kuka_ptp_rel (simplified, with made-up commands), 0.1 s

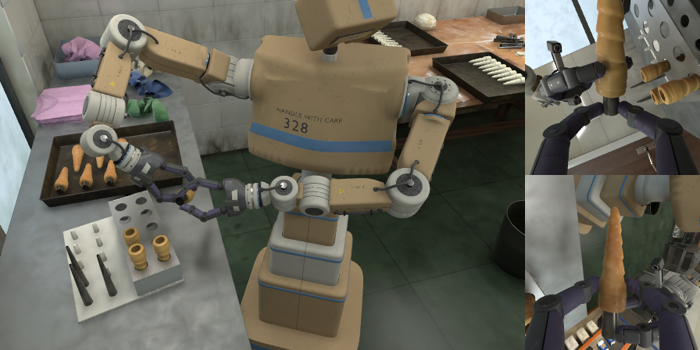R joints -39 135 16 95 -13 70 44, 361 -289 208, -24 68 -69, -34 61 72, 26, tips 0 -21 145, 0 21 146. L joints 70 -6 -88 78 -3 -9 48, 405 -273 224, 23 -97 -10, 31 18 -93, 14, tips 0 14 146, 0 -17 146. Torso joints 495. Base. Camera 1025 70 863, -75 -19 -63, -24 97 0

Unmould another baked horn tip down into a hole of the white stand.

R: PTP_REL {A1 1.73, A2 -0.95, A3 -1.79, A4 2.65, A5 -0.56, A6 -1.42, A7 -1.06}
R: GRIP(11.2)
L: PTP_REL {A1 0.95, A2 -0.20, A3 0.86, A4 -2.55, A5 -1.03, A6 2.33, A7 0.53}
L: GRIP(0.0)
L: SET_thumb({thumb_x 0.0, thumb_y 2.9, thumb_z 1.5})
L: SET_index({index_x 0.0, index_y -4.5, index_z 2.0})
